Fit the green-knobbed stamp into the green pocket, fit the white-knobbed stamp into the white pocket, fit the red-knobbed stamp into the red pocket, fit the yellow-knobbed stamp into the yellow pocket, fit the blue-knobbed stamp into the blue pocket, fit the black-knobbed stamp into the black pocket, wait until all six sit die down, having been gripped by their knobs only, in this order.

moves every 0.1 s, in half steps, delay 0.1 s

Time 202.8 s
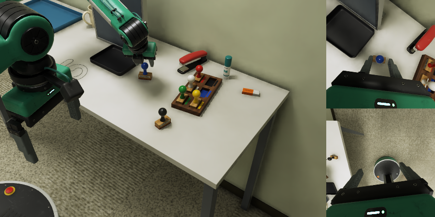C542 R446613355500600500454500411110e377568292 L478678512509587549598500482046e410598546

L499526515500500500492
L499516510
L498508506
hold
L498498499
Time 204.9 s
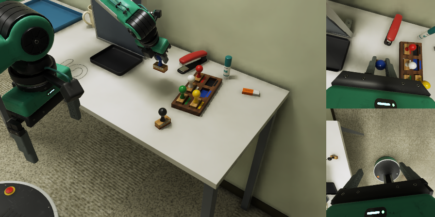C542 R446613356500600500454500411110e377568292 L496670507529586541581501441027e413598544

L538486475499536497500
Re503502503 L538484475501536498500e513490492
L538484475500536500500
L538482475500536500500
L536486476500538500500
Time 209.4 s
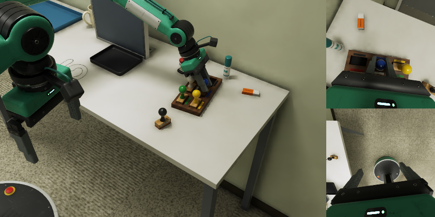C542 R446613355500600500454500411110e377568292 L535684482544587477453500412027e432598527

hold
hold
hold
hold
L494484500
L489468501
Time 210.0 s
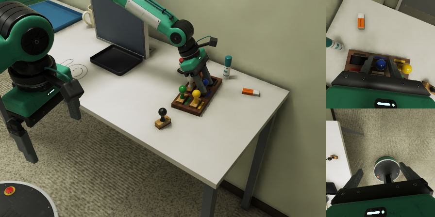C542 R446613355500600500454500411110e377568292 L535684482544587476453500412047e432598528

L475446498
L457428490
L434436469501508498500
L419458447501518498500
L413484432500526500500
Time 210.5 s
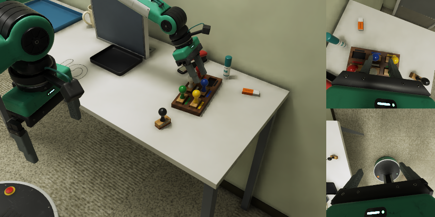C542 R446613356500600500454500411110e377568292 L526671479544587476451500413047e424596535

L413500426499532502500
L411508425499534502500
L413508428500532500500
L418510432500526500500e500498500
Re503500503 L428512437498520499500e506494494
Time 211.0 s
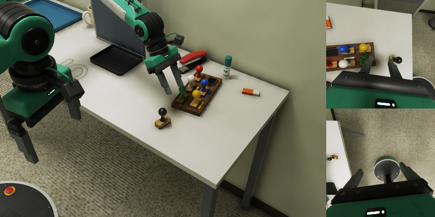C542 R446613355500600500454500411110e377568292 L501671459535587464428501431047e418597540

L452514456498512499500
L474514476
L489510488
hold
hold
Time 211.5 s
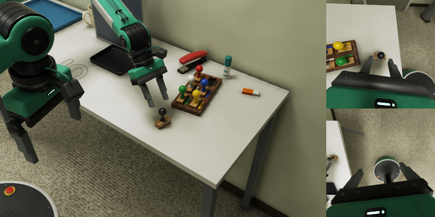C542 R446613355500600500454500411110e377568292 L493674450532586461423501436047e419596539

hold
L502508494
L506520487499498502500
L510532482
L512536479
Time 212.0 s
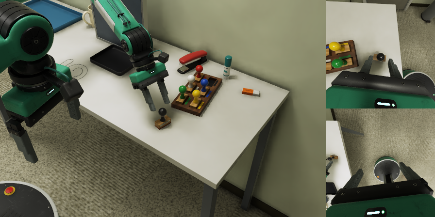C542 R446613355500600500454500411110e377568292 L494678448532586461423500436047e421596538

L511534480
L509528486502498501492
L505518491
L502510494
hold
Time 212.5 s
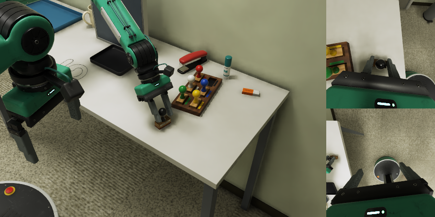C542 R446613355500600500455500411110e377568292 L497686445532587462424500435039e428597532

hold
L496496499500500500462
hold
hold
hold
L498494499
